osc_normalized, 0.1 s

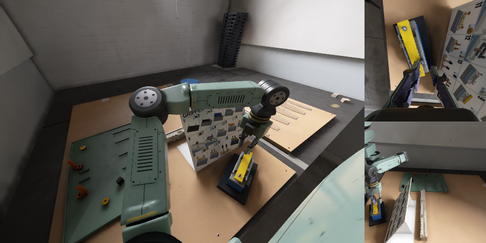R 393 -455 167, 1 -1 -100, 99 12 1, 25. Base. Camera 230 -45 577, 67 -41 -62, -52 -86 0

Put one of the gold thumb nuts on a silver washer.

[0.045, 0.162, -0.014, 0.007, 0.005, 0.011, 0.30, 0.000, 0.000, 0.000]
